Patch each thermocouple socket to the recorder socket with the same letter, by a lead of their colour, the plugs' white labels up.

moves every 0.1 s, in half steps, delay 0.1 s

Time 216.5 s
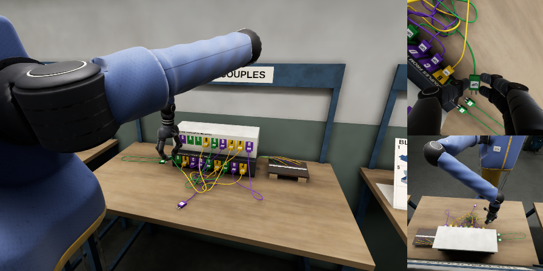C523 R456637512496600504412499453019t500478676i515519678m485519678e533505446

R592426489500568500500
R604452499499564498500
R604476513499558498500e536502461
R582506533499550498500e515512487
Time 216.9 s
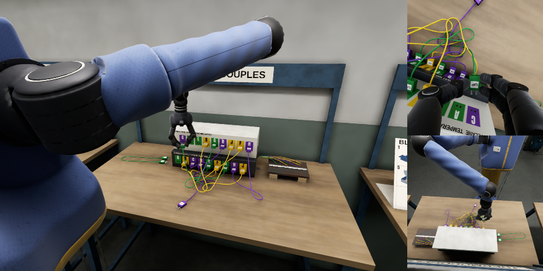C523 R475622511499600506400499500019t500478676i515519678m485519678e545500432

R554528546499538498500
R526534541501520497500
R511526529
R501510512
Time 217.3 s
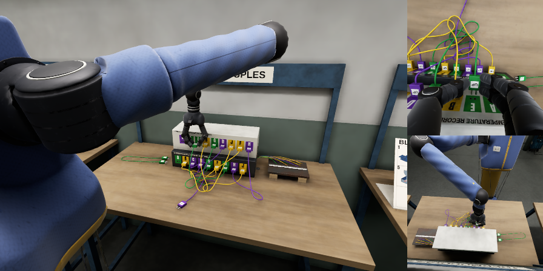C523 R488626519500600505404499528019t500478676i515519678m485519678e547503432

hold
R498496497
hold
hold
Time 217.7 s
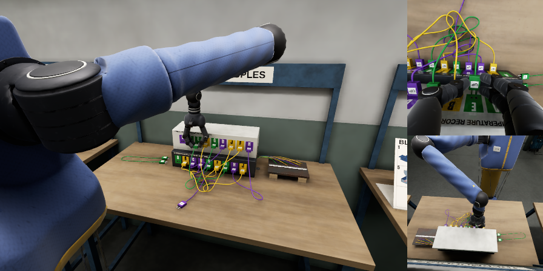C523 R489628520501600505404500528019t500478676i515519678m485519678e546504433

hold
hold
R494498499
hold
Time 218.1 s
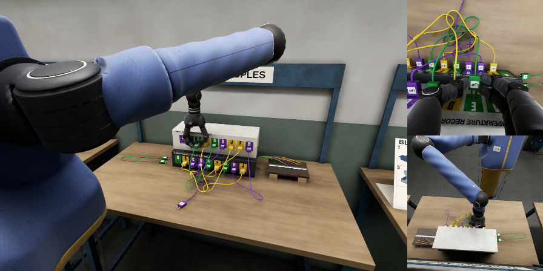C523 R489628520501600505404500528019t500478676i515519678m485519678e546504433

hold
hold
R499496503498502501500
R500494507
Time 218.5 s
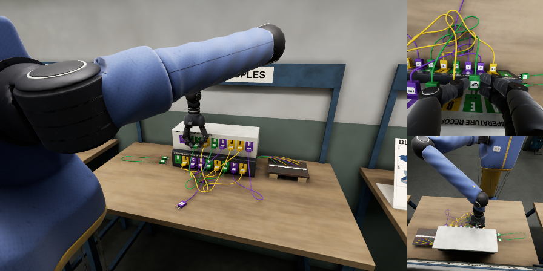C523 R489628520501600505404500528019t500478676i515519678m485519678e546504433

R501494509
R501496509
R501496509
R501498509
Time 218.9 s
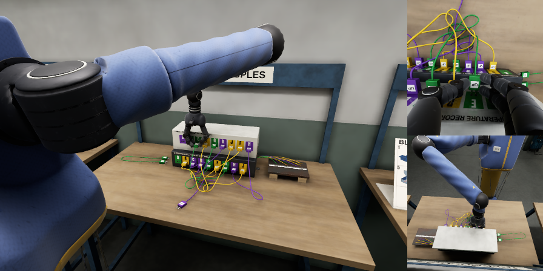C523 R489628522501600505404499529019t500478676i515519678m485519678e545505434

R501498512
R501496512t500516494i500486495m500487496
R500496507t500506499i500495499m500496499
R498498501t500499500i500501500m500501500
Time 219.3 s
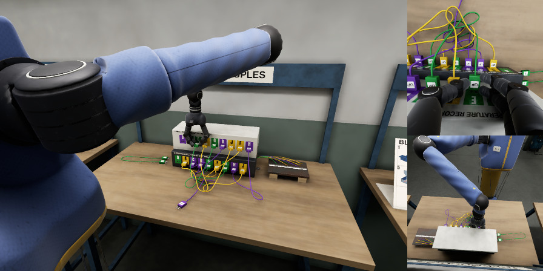C523 R490628524501600504404499529019t500478676i515519678m485519678e544505435

R496498498505496497500t500498500i500502500m500502500
R495502496513490494500m500502500
R494504492522482490500e520496476
R495508489530476487500t500499500
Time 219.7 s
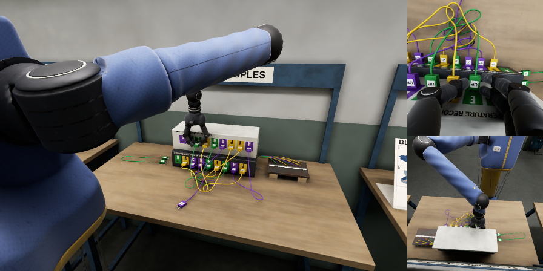C523 R490628524503600508403500526023t500476676i515522678m485521678e545505434

R494510487531474486500t500498500
R495510489526478489500t500498501m500496500
R497508492517486493500t500509498i500490497m500492498
Rt500522492i500481493m500483494
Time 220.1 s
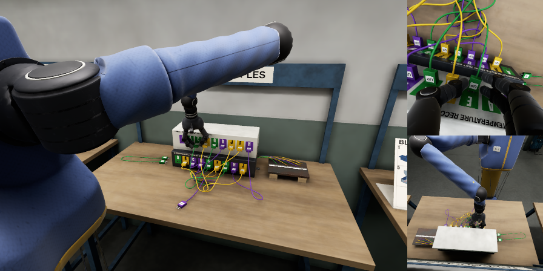C523 R489629523509595529401506510024t500475676i515523678m485521678e550504428

Rt500530486i500474489m500478490
hold
Rt500529486i500475490m500479491
R499500498
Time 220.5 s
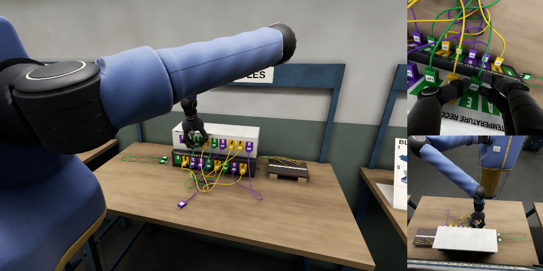C523 R489630523510594532401507508017t500479675i515519677m485517677e551505427

R499500498500500500500i500477491
hold
hold
R503494501490494502500
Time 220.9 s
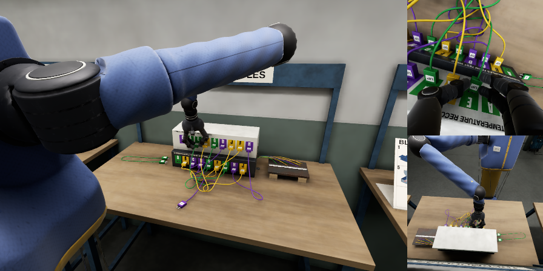C523 R489630523509594532401507507016t500479675i515518677m485517677e552505426

R506490501482486505500
R505490504485488503500
R505494507496492501500
R504496512t500526488
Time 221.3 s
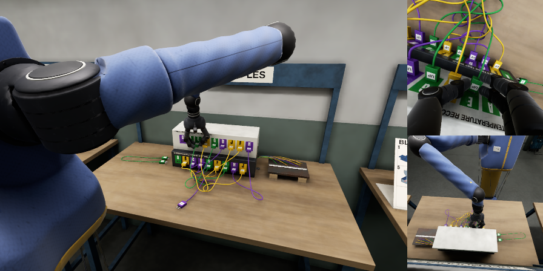C523 R490629523505597524400505499016t500480675i515518677m485518677e551504427

R506496515502496499500
R506496520t500525489i500478491m500479491e495498506
R506496520t500524489i500478491
R504496517i500478491
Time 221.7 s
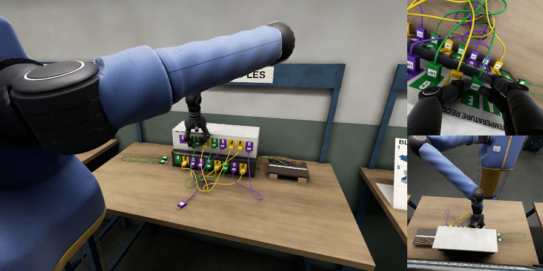C523 R491629524504597523400505496016t500481675i515519678m485519677e550503428

Rm500479492
hold
hold
R499498506t500520491i500481493m500482493
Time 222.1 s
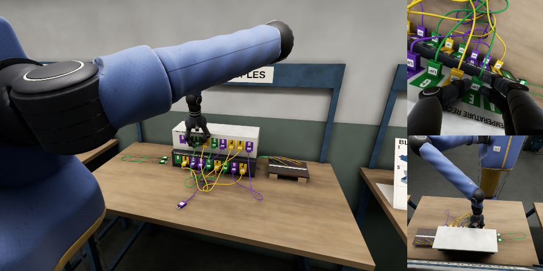C523 R491629525504597523400505496016t500481675i515519678m485519678e550503428

R498498501t500510496i500490496m500491496
R497496499t500498501i500501500m500501500
R496496501t500494502i500505501m500505501
R496490501t500493502m500505501
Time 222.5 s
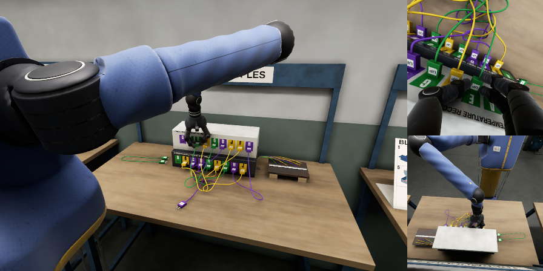C523 R491629524504597523400505496017t500480675i515520677m485520678e550503428

R494482499500502500500t500491502i500507501m500507500
R493478486500504500500t500489502i500507500m500505500
R488476465500510500500t500491501i500506500
R481470438498522501500t500493501i500501500m500501500e512482479
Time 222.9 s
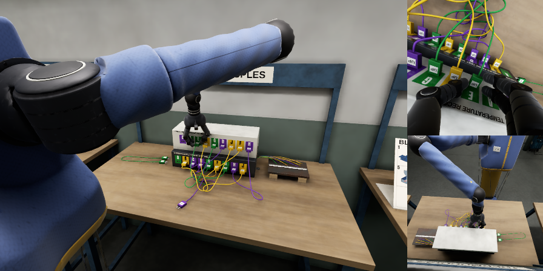C523 R490626524505597523400505497031t500473677i515527678m485526678e550502427

R473462419497532502500i500499500
R467456404495540503500t500501500
R459458402492544503500t500504499e504476488
R434476434492548503500e475480527
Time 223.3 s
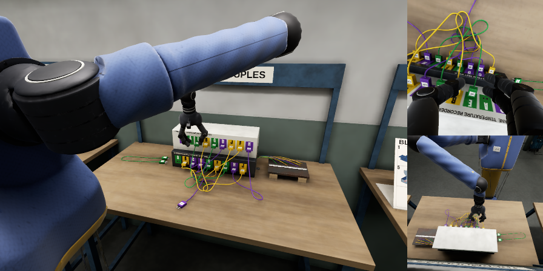C523 R486620508508597521402504518038t500467677i515528678m485527678e553497422

R405500476492552503500e442500574
R385520509492556506500e419516600
R380524527495556506500t500501500e413522599
R385522531495556506500e412526590
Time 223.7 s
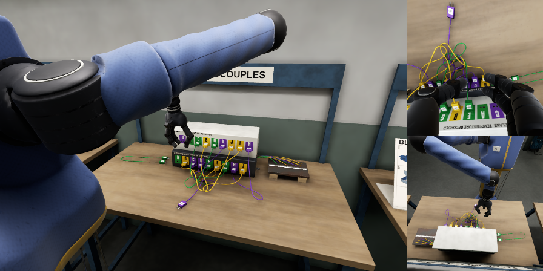C523 R469618501511598513415502553034t500471676i515528678m485527678e542496435

R385520531497556507500e404510583
R390522538498556508500e394484576
R393522550498556508500e388476570
R410522570500556507500e406506561
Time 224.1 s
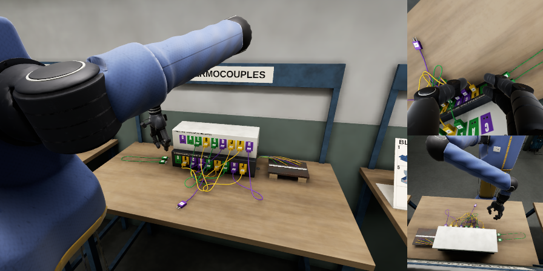C523 R445624508511599506444501583034t500471677i515528678m485527678e521496453

R431524590500556507500e426538551
R471526605501552509500e453552538
R507528612503548508500e469552526
R524548598505546507500
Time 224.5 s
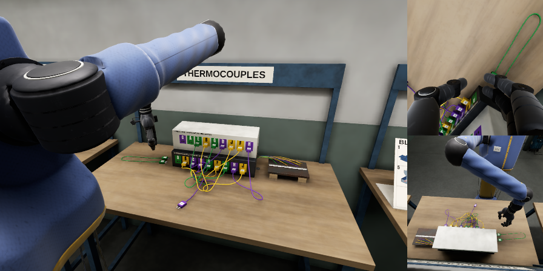C523 R431630526508600501480500598034t500471677i515528678m485527678e503500465

R522574577506542505500
R516586547505532504500
R507582524504522502500
R503564508503512501500
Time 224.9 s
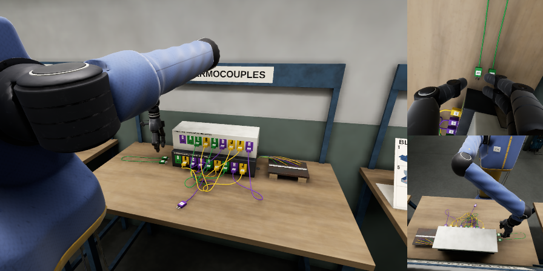C523 R435643543504600501510499599034t500471676i515528678m485527678e499515469

R501542502
R502518499
hold
hold
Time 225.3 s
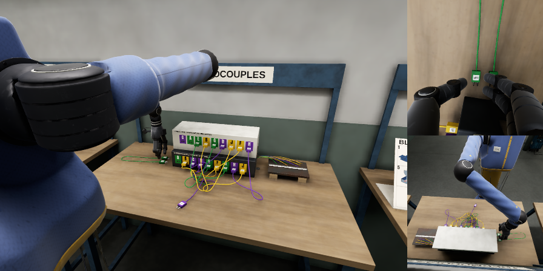C523 R436654544504600501515498599034t500471676i515528678m485527678e498523470

hold
hold
hold
hold
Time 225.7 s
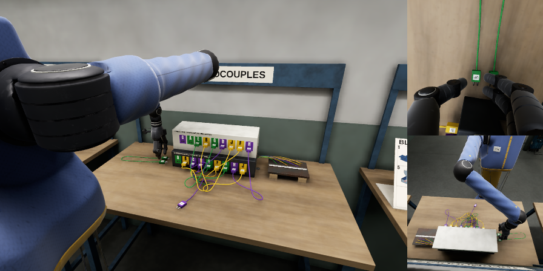C523 R436654544504600502515498599034t500471676i515528678m485527678e499523469

hold
hold
R486500500
R472504505
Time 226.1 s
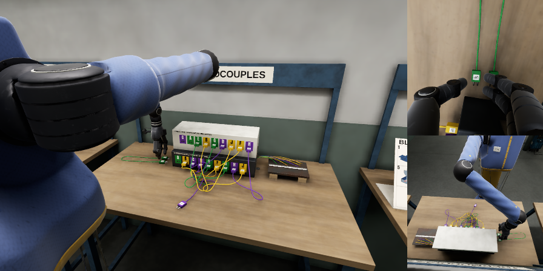C523 R436654544504600502515498599034t500471676i515528678m485527678e499523469

R462512509
R461518510
R469526507
R478532503
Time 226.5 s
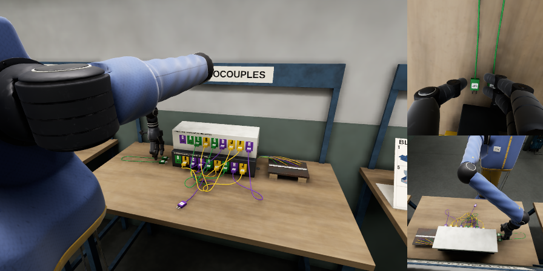C523 R428657546504600501515498599034t500471677i515528678m485527678e491527472

R488532501
R494524499
R502514499
R505508497
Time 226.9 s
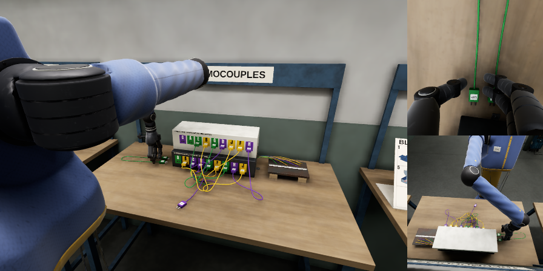C523 R427663547504600501515498599034t500471676i515528678m485527678e490531473

R514502495
R521498495
R527496496
R527496493
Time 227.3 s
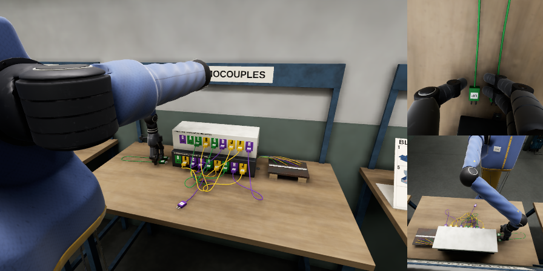C523 R430664546504600502515498599034t500471676i515528678m485527678e492531472

R527498493
R525498495e514500495
R514498495e504500499
R503496498
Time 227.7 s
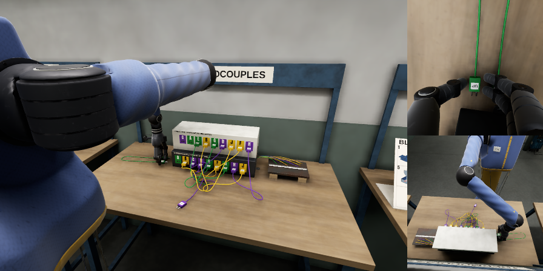C523 R436665545504600502515498599034t500471677i515528678m485527678e497531470

hold
hold
R498500497
R498502497t500504500i500495500m500496500
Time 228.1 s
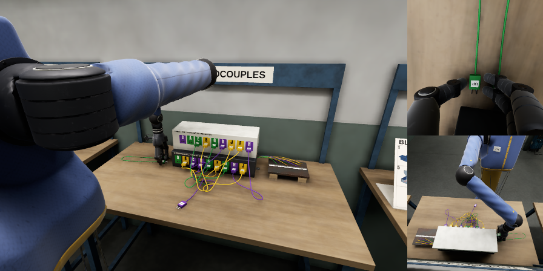C523 R436664545504600502515498599034t500471676i515528678m485527678e497530470

R498504497t500505500m500495500
R498506497t500505500i500494500m500495500
Rt500505500i500494500m500495500
Rt500505500m500495500
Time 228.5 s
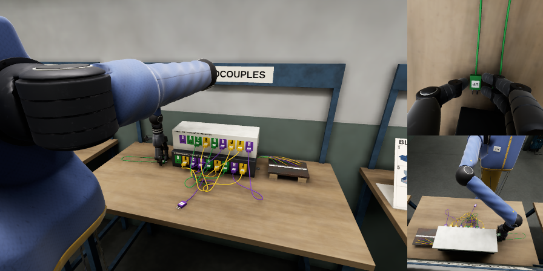C523 R436665545504600501515498599026t500475676i515523678m485523678e497531470

Rt500501500
Rt500511496i500492497m500492497
Rt500522490i500484493m500485493
Rt500527488i500481492m500482492
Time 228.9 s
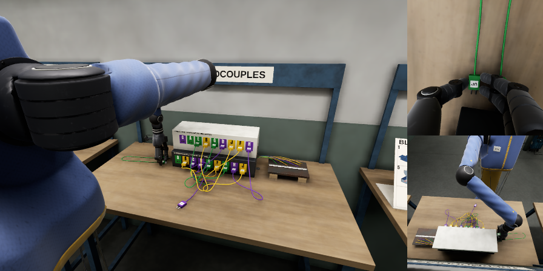C523 R436665545503600501515499599022t500475677i515519678m485520678e497531470

hold
Rt500527488i500480492m500481492
R499502498t500528488m500480492
R499490498502494499500
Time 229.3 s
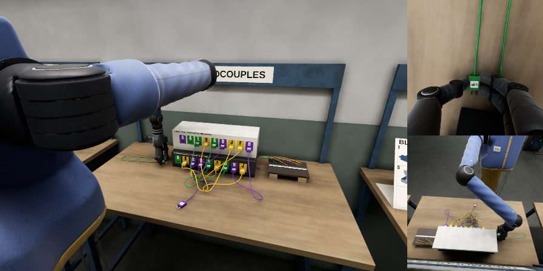C523 R436665545504600501515498599019t500477675i515518677m485519677e497531470

R499474498502486499500
R500444493502464499500e512454496
R506420484502442499500t500526488m500481492e522426490
R519410460500428500500e540412477
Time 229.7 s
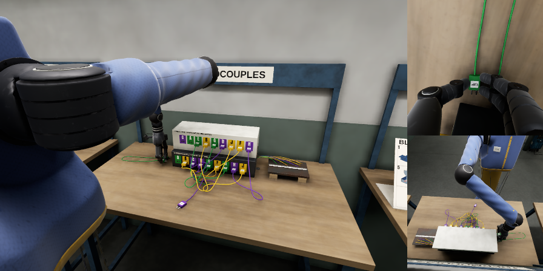C523 R437660544504600502502498600018t500478676i515519678m485519677e499526470

R530416435499422498500t500525489i500481492e554410465
R546438412499414498500
R554466402499412498500
R564504402497414499500e577468446
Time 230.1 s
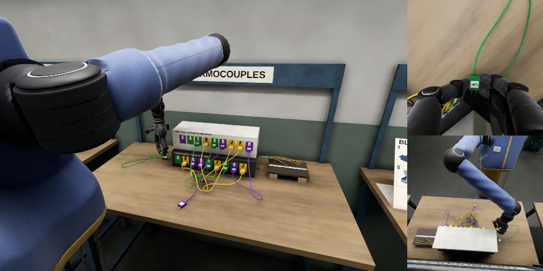C523 R443644533503600505449497586019t500478676i515519678m485519677e511507462

R566530420497420499500e566488454
R554552465497430499500t500524489m500482493e534510479
R536560507497442499500e502524503
R519552524499466498500
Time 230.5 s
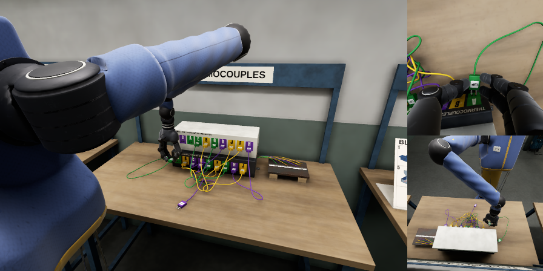C523 R456649517500600505410498544019t500478676i515519678m485519677e524503453

R509530523
R502512510
R500500500500500500500
hold
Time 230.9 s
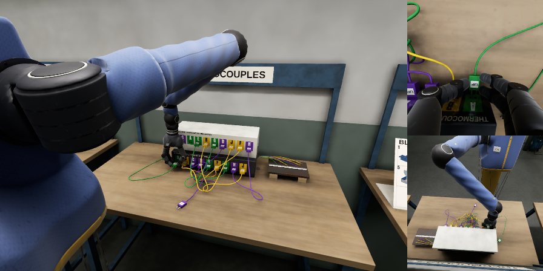C523 R459657522500600504404498530019t500478676i515519678m485519677e522507455

hold
R498498504
R500496510
R500496510
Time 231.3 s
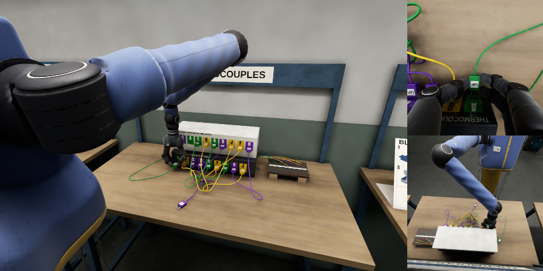C523 R459657522499600504404498529019t500478676i515519678m485519677e522507455

R500496507
R501498504
R501498504
R500498507
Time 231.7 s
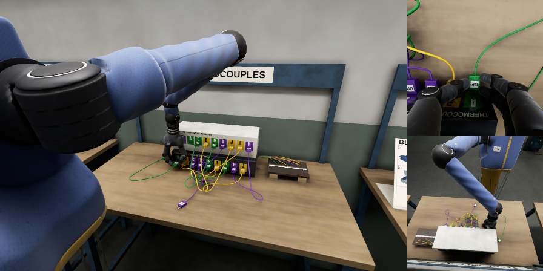C523 R460657524499600504404498529019t500478676i515519678m485519677e521507455

R501496509
R502496510
R501498512t500518493i500485495m500486495
R500498507t500506498i500495498m500495498
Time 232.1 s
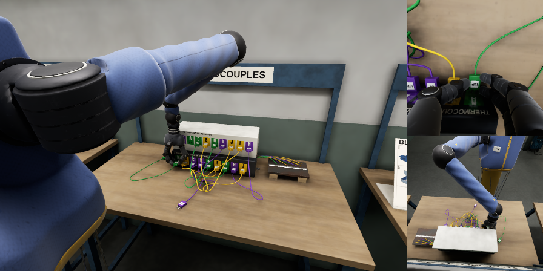C523 R460657525499600503404498529019t500478676i515519678m485519677e521508456

R498498501t500499500i500501500m500501500
R497500499508496497500t500498500i500502500m500502500
R495502496514490493500e513512494
R493504493524482488500e529532485
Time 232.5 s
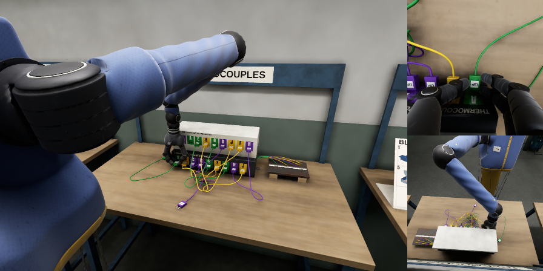C523 R460657526500600505404498528022t500477676i515521678m485520678e521508456

R492508488530474484500e542548476
R494510487533474484500e532542483
R495510489529478485500t500498501i500499500m500497501
R497506492518486490500t500503500i500494498m500496499
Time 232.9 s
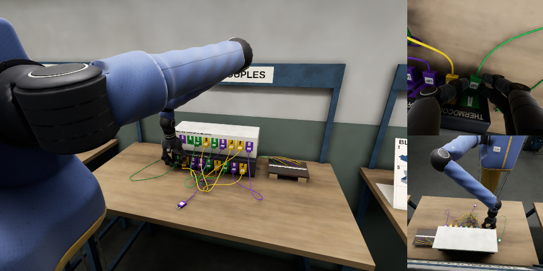C523 R459658524507597525401504513024t500476675i515523678m485521678e527514452

Rt500515495i500485495m500487496
Rt500526488i500477490m500480491
Rt500529487i500475490m500480491
R499500498t500529487i500475490m500480491
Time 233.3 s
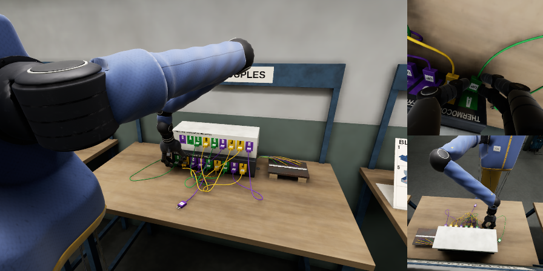C523 R459659524510594532401508507019t500477675i515521677m485516677e527514452

hold
R499498498m500479491
hold
hold
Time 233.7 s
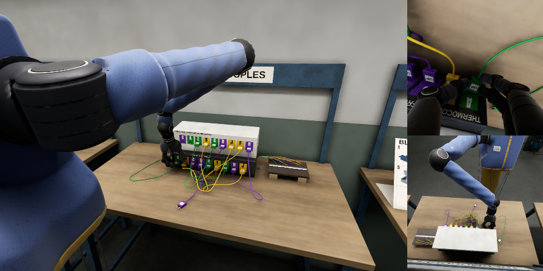C523 R460659524509594532401508507017t500479675i515519677m485517677e528514452

R503494501491492501500
R507490503482482505500
R507492507486484505500
R507494510496492501500
